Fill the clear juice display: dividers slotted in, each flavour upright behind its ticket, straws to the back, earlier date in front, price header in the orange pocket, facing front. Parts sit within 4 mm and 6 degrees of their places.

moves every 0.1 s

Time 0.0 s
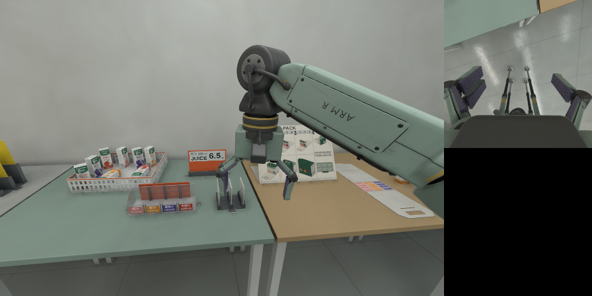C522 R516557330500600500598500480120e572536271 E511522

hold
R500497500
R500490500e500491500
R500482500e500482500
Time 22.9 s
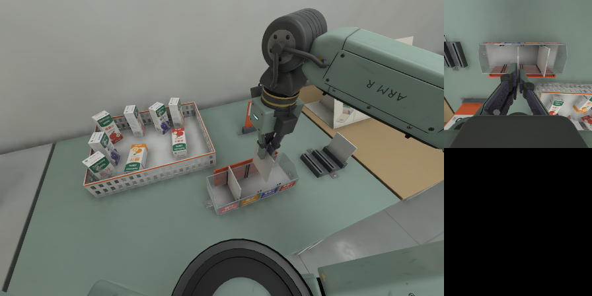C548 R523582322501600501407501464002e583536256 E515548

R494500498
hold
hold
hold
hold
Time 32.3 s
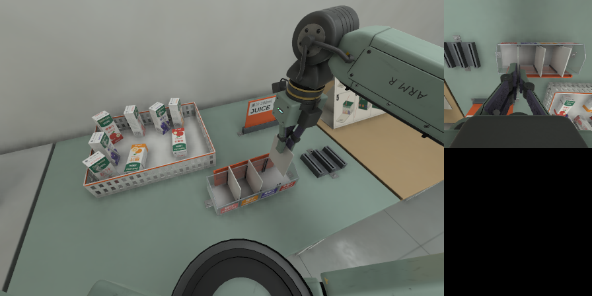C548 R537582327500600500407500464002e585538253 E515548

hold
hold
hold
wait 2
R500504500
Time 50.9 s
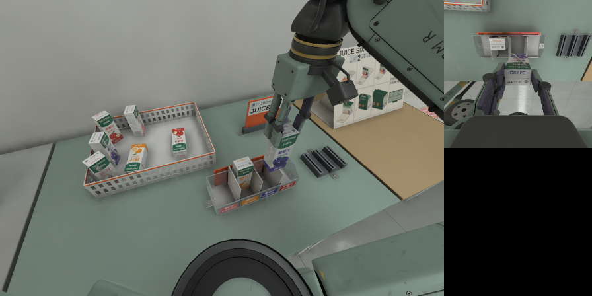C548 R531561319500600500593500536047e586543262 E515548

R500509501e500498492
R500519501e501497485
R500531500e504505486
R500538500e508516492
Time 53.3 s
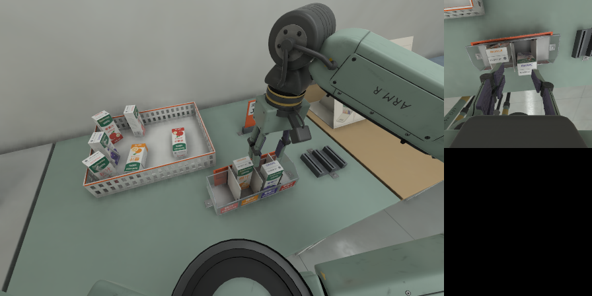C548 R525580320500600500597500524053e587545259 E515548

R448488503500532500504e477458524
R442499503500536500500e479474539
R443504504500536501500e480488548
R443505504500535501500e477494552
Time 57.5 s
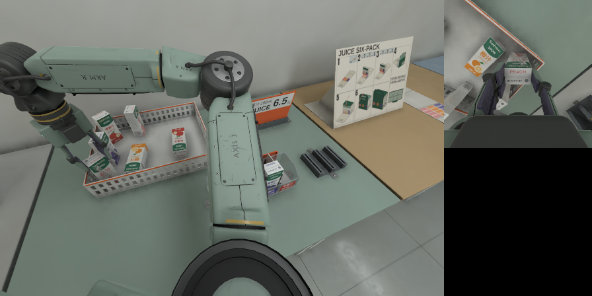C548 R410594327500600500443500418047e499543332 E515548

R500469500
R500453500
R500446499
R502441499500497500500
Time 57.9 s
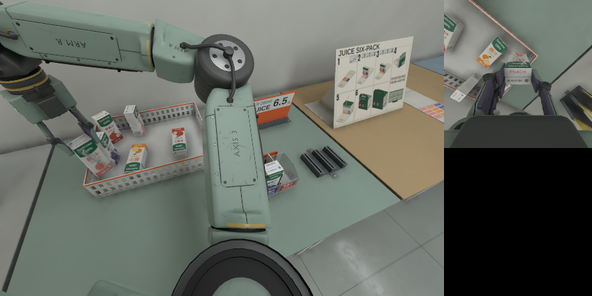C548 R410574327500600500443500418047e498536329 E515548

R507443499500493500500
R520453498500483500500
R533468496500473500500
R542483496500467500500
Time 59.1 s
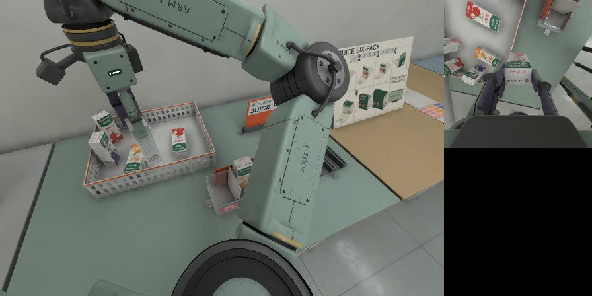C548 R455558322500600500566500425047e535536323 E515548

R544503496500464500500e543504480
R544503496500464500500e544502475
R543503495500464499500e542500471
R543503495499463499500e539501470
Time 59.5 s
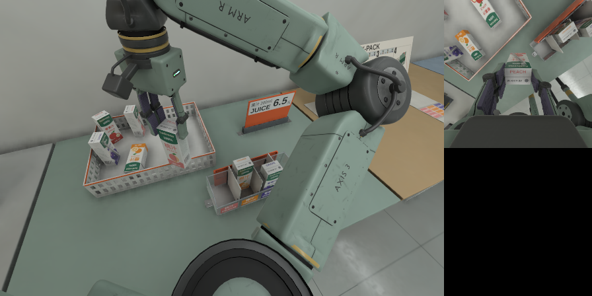C548 R474559320500600501595501468047e552538313 E515548

R543502495499463499500e538503468
R543502495500464500500e536505467
R542502495500464500500e534506466
R537502496500468499500e527504468
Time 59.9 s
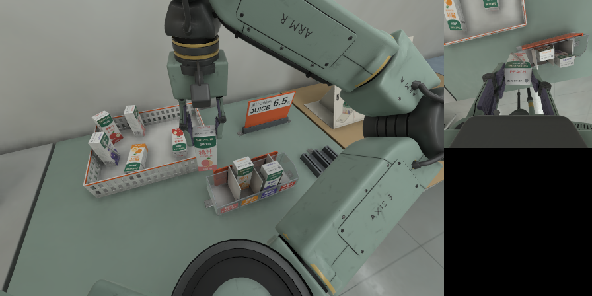C548 R491561318499600500598501518047e568541299 E515548

R530502497500474499500e521503472
R517501498500485499500e511501484
R506499499e504499494
hold
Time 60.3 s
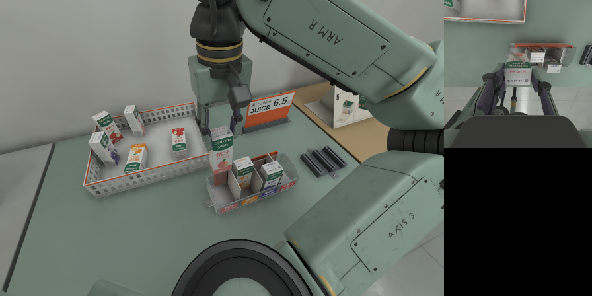C548 R497561317500600500593500536047e574541292 E515548

hold
R500509500e504498492
R500519499e507496485
R501531499e509505488
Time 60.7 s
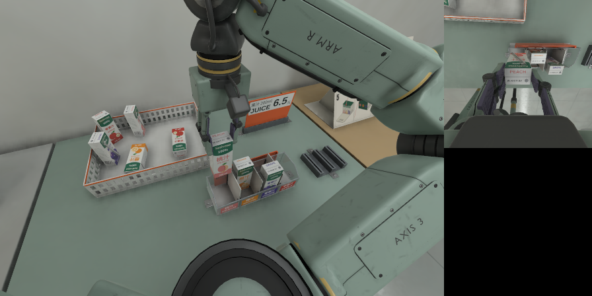C548 R497567317500600500593500536047e575540289 E515548

R501538500e510515495
R500543501e510519498
R500542500e509507489
R500539499e507503488
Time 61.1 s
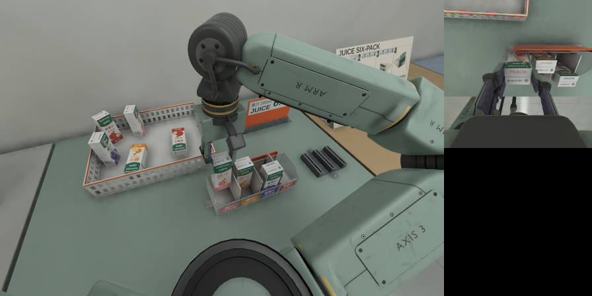C548 R498584317500600500593500536047e579545286 E515548

R500534499e506506493
R500525500e504509499
R500516500e503506500
R500506500
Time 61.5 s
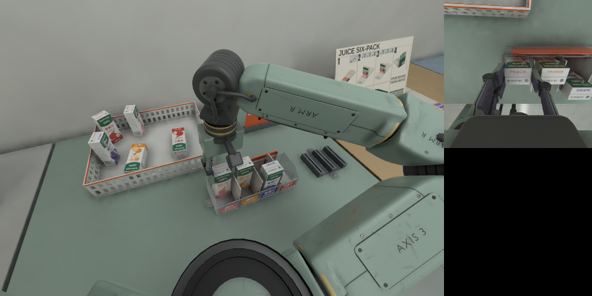C548 R497594317500600500593500536047e580548285 E515548

hold
R500500500
hold
R500501500500500500510
R500501500500500500505
hold
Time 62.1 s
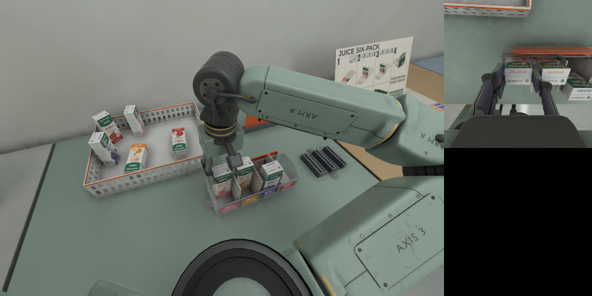C548 R497594317500600500593500536052e581548285 E515548

hold
R500497500
R500485500
R497473501500501500500
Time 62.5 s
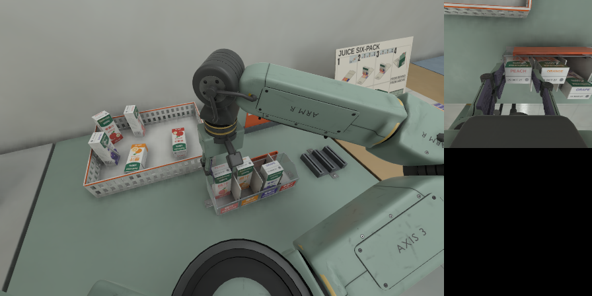C548 R498592317500600500593500536052e580547285 E515548

R483469505500508500500
R468473510500517500504
R454484515500524500500e464472535
R447495517500528500504e459490550
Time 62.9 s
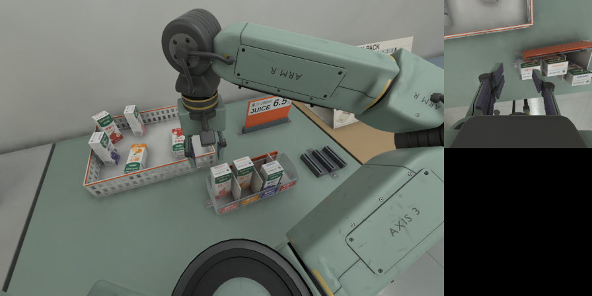C548 R486581321500600500599500515056e570536293 E515548

R445501518500529501500e456504556
R443502519500530501500e452507553
R445503518500530501500e451506545
R444503518501530500504e448503538
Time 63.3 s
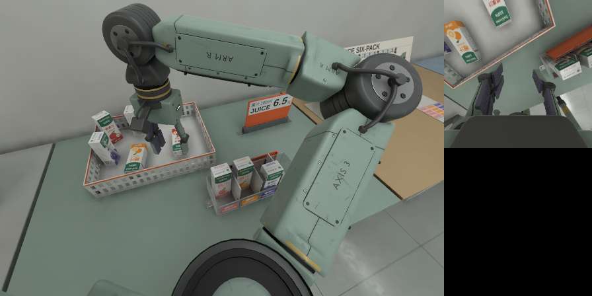C548 R463581328500600499597500474058e551537314 E515548

R443503519501530500500e446505535
R445503518501529501500e448500525
R444502518501530501500e447501522
R445502518501530501503e447504518
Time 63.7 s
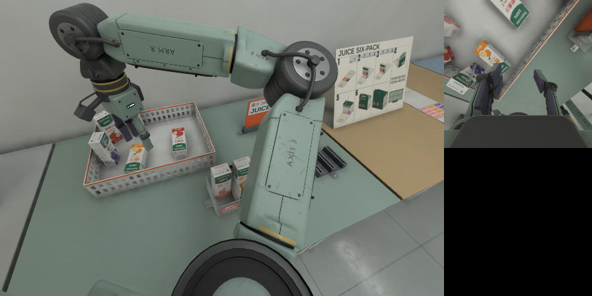C548 R440582335501600500577499436062e528537326 E515548

R445503518501530501500e446501513
R445503519501530501503e446499508
R445501519501529501500e444507508
R446502518501528501500e444510505
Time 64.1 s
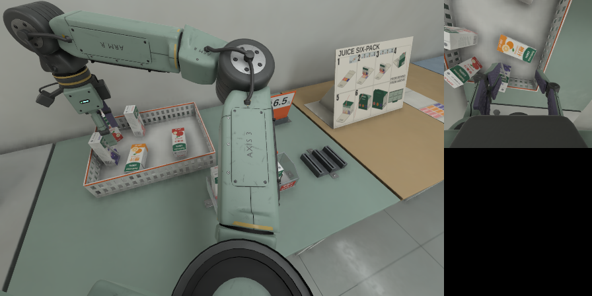C548 R417583343500600500543500410067e504539330 E515548

R456504515501523500500
R468503511501517500500
R483501506501510501500
hold
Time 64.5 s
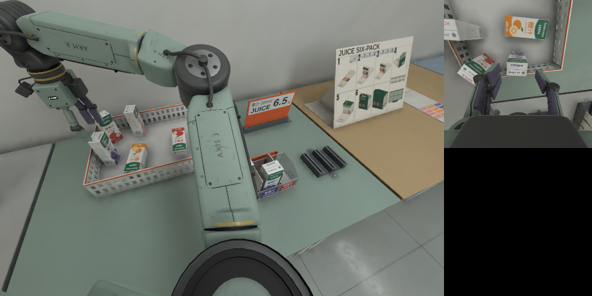C548 R403583347501600500519500402067e489540329 E515548

hold
hold
hold
R501511501500503500500
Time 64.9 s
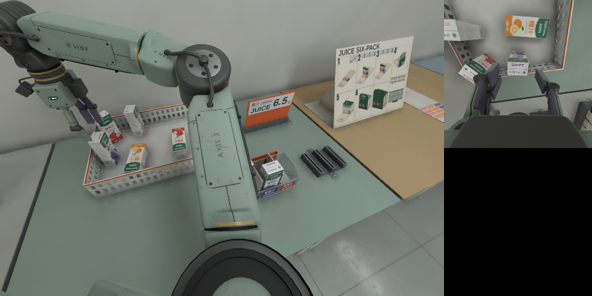C548 R403583347500600500518500402067e489540329 E515548

R502522502500505500500
R502527502499504500500
R500522501
R500513500
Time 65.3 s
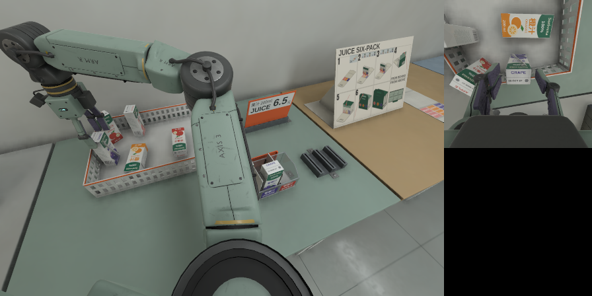C548 R403593348500600500513500401067e491544331 E515548

hold
hold
R500500500501500500476
R500500500
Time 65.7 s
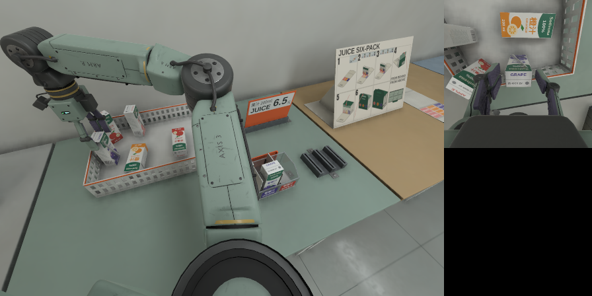C548 R403594348500600500513500401066e491544332 E515548

R500500500500500500500
hold
hold
hold
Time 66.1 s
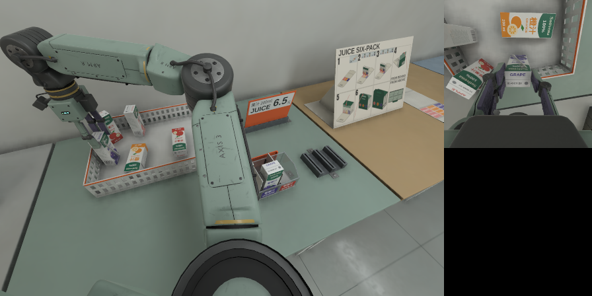C548 R403594348500600500513500401047e491544332 E515548

hold
hold
R504486500500498500500
R510471499500496500500
R523461496500491500500
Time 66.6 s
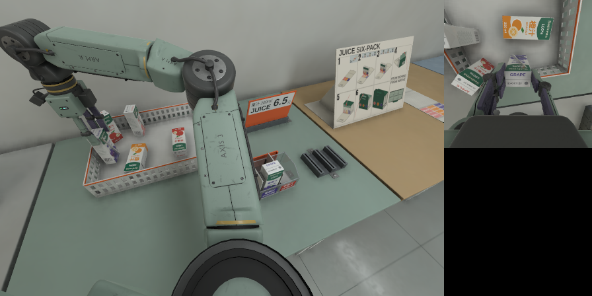C548 R405588348500600500516500401047e493542331 E515548

R537462494500485500500
R549469493500480500500
R555477492499477500500
R557484491499476499500
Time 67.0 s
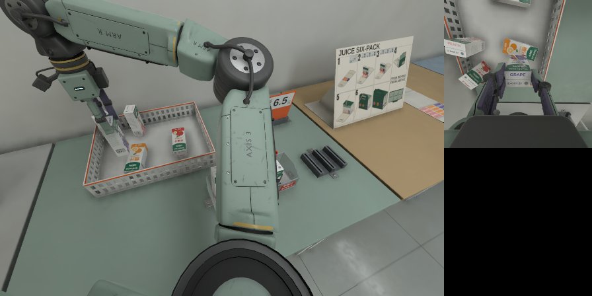C548 R423576345499600501541501409047e509537329 E515548

R557488492499476499500
R558490492500476499500
R558490492500476499500
R559490491499475499500
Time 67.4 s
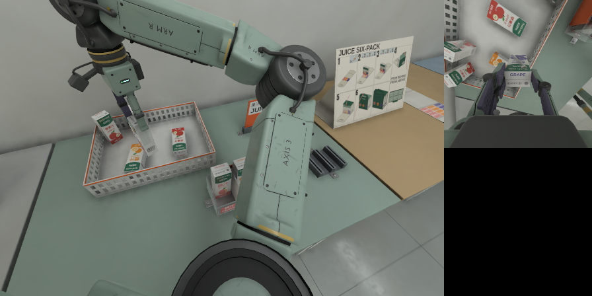C548 R446571342500600501569501427047e531540326 E515548

R559489491499475499500e549504480
R557490491499476499500e550494471
R558489491500476500500e548495468
R558490491499475500500e546500466
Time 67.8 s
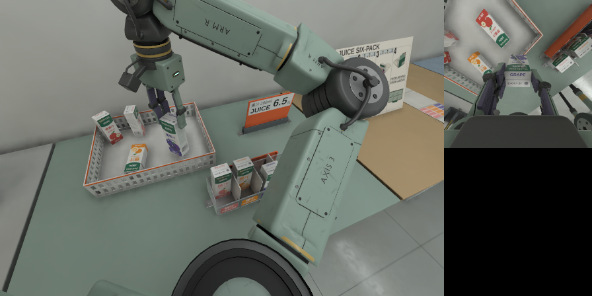C548 R470567338500600501589501455047e551540316 E515548

R559490492499475499500e544496459
R559490492499475499500e540495457
R558489491500476499500e538495454
R558490491500476500500e534494450
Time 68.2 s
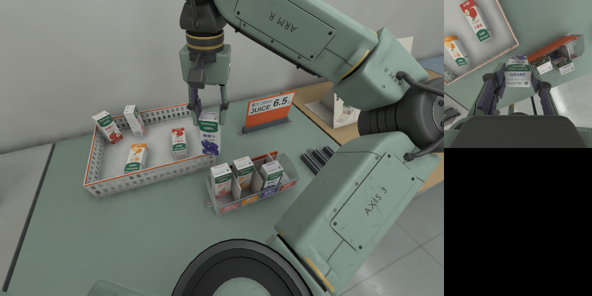C548 R494563335500600500599500489047e568539299 E515548

R559490492500476500500e530495448
R557491491499476500500e525500453
R556494492500476499500e521505459
R548499493500480499500e517504463
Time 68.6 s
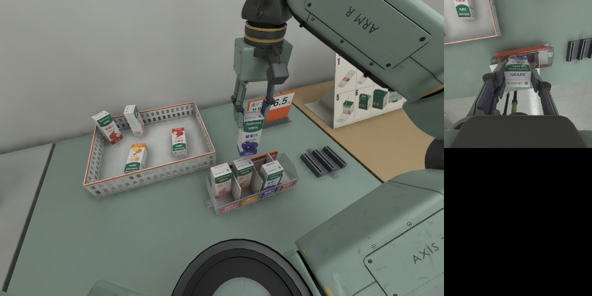C548 R518560331499600500597501523047e579539279 E515548

R535504495500485499500e512505473
R519504498e506504486
R507502500500497500500e502502496
hold
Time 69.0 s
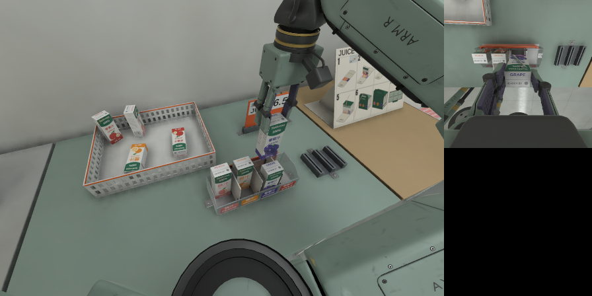C548 R527561330500600500593500536047e583541271 E515548

hold
R499509500
R499519500
R500531500e507513494
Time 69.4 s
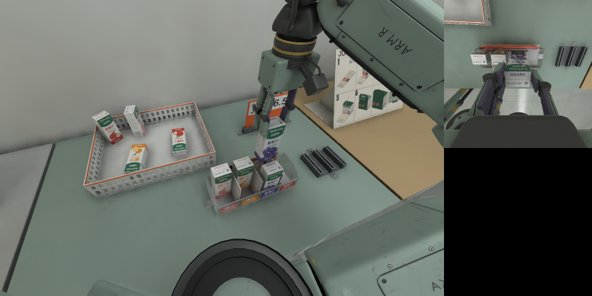C548 R527564330500600501593500536047e584543271 E515548

R500539500e506506486
R500543499e506507486
R500544499e507514491
R500539500e507519497
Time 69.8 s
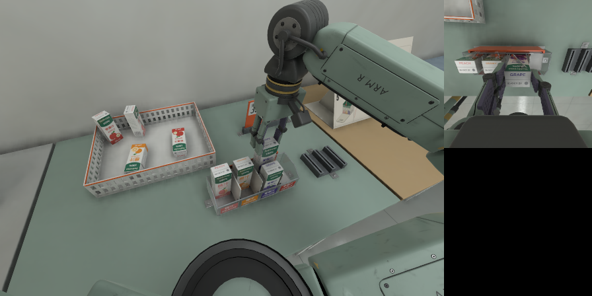C548 R527582330500600500593500536047e586548267 E515548

R500535500e506518498
R500523500e504512499
R500515500e502506499
R500506500e501502499
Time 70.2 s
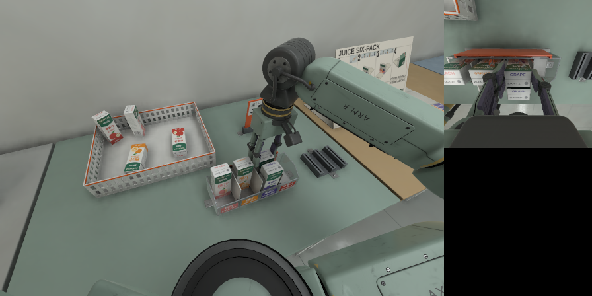C548 R527593330500600501593500536047e588553266 E515548

hold
hold
hold
R500500500500500500510
R500500500500500500506
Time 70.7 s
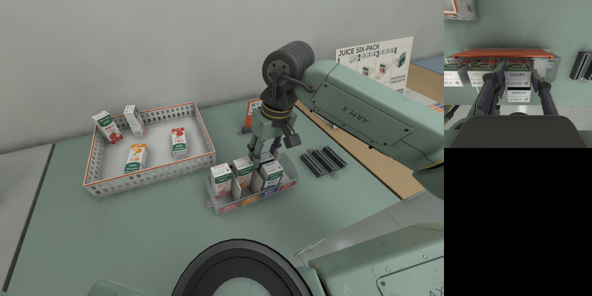C548 R527594330500600500593500536047e588553266 E515548

hold
hold
R500493500
R500479500
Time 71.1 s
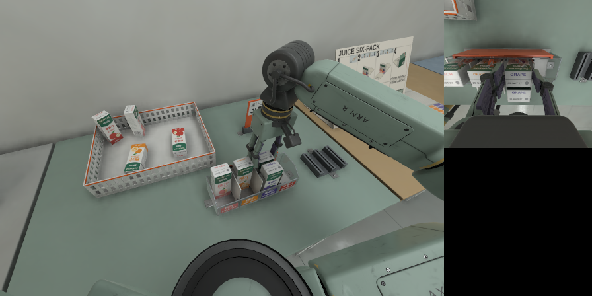C548 R527593330500600500593500536053e588553266 E515548

R491469504500504500500
R477468511500511500500
R462477519500517500503
R453490523500521500500e472465536
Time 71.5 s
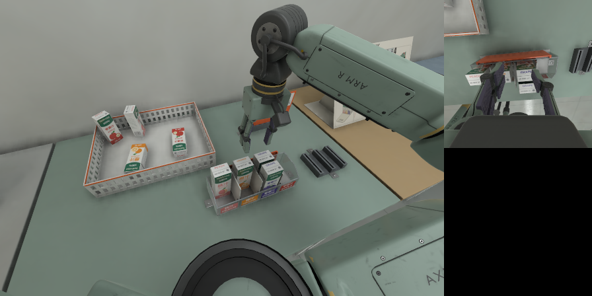C548 R518581334500600500597500523054e583543274 E515548

R449499525500523500503e471476543
R448502525500524500500e471490549
R446502526500524501500e470505556
R447502526501524501500e467506552
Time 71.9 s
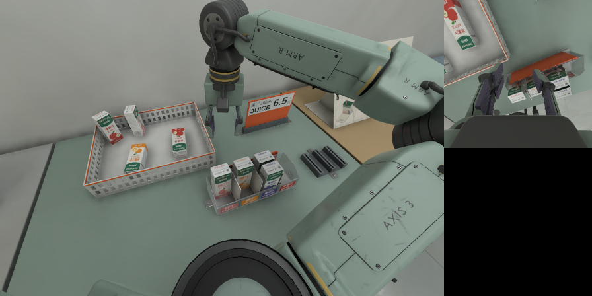C548 R497581344500600500599500490057e570537294 E515548

R448502526501523500503e463505548
R447502526501524500500e459503544
R448503525500524500500e457500538
R448502525501524501500e456505537
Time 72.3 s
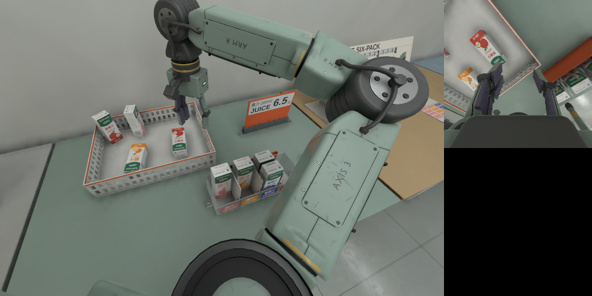C548 R475582355501600499590499457060e553537312 E515548

R448502526501523500503e454504532
R447503526501524500500e450500527
R447503526501524500500
R448502526501524501500
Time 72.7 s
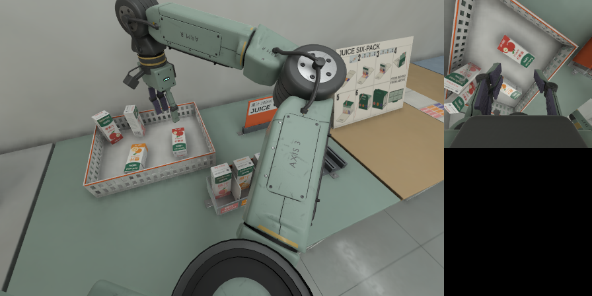C548 R453582365501600499570499429063e532538324 E515548

R449502526501524501503
R447502526501524501500
R447502526501524500500
R447502527501524500500
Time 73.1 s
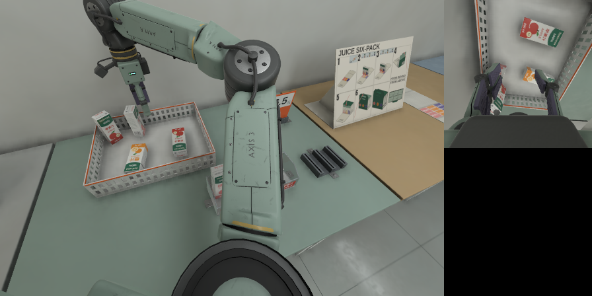C548 R432583375500600499543499410066e507538330 E515548

R454503524501521500500
R463503519501517500500
R477502513501511500503
R490501507
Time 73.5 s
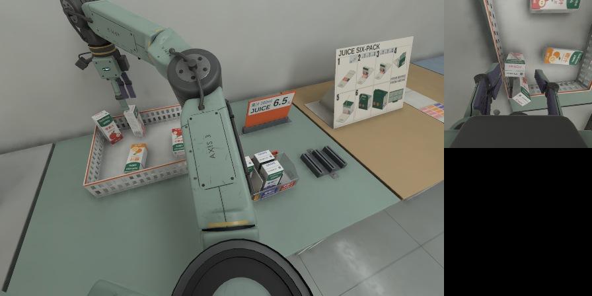C548 R416583383501600499519499402067e485542330 E515548

hold
hold
hold
hold
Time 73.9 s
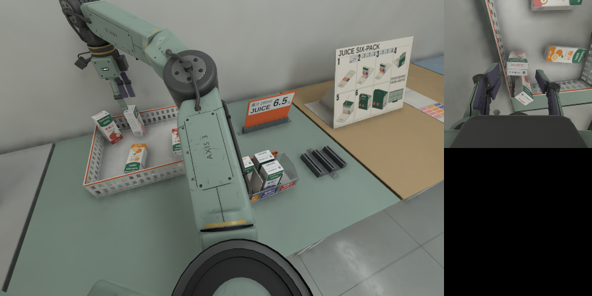C548 R415583383500600500518499402069e485542330 E515548

R498507501501502500500
R495514502501504500500
R496519501500503500500
R498518500
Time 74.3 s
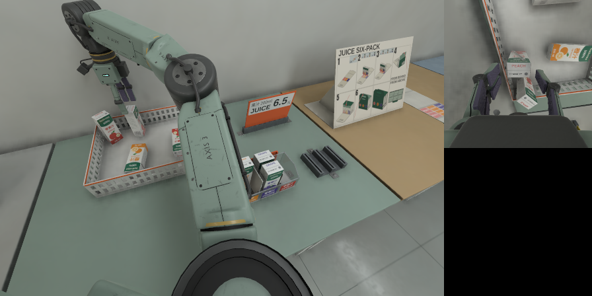C548 R414589384500600500515500401069e485544330 E515548

R500517500
R501514500
R500509500
hold
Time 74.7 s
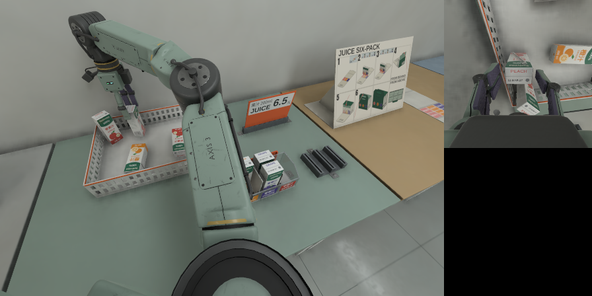C548 R414594384500600500515500401069e486546332 E515548

R500500500
R500500500500500500475
hold
hold
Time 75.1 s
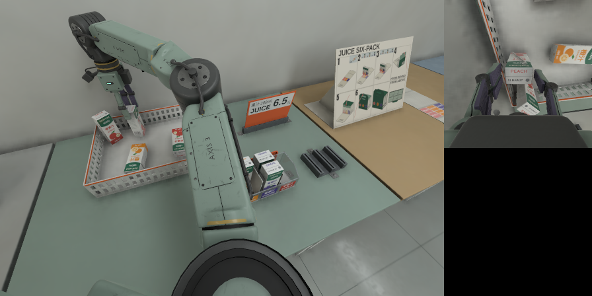C548 R414594384500600500515500401059e486546332 E515548

hold
hold
hold
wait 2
R503486498500499500500
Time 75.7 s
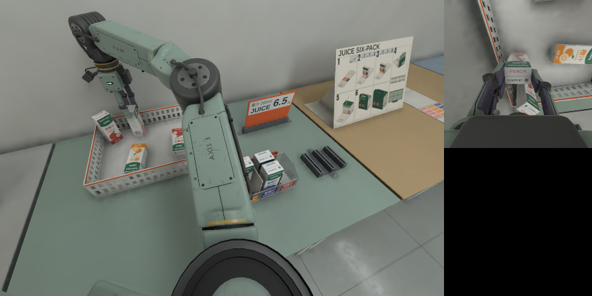C548 R414594384500600500515500401047e486546332 E515548

R507473495500496500500
R516462486500491500500
R525461477500485500500
R534466471500480500500
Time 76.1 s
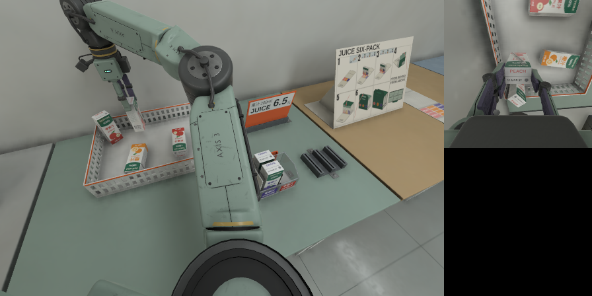C548 R420581379500600501527501404047e494539330 E515548

R538474467499478500500
R540482464499477500500e552491494
R540485464499476499500e550500495
R542487463499475499500e549502493
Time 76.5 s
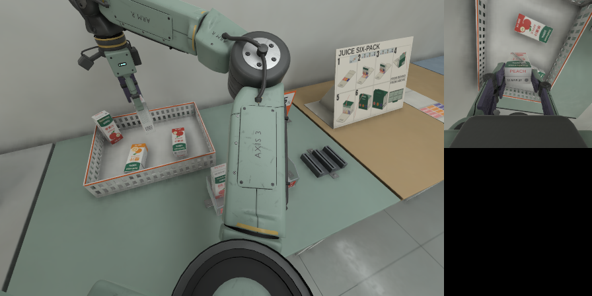C548 R436573364500600501556501417047e515535327 E515548

R542487464499476499500
R542487463499476500500
R542487463499475500500
R542488463499475499500e542501482
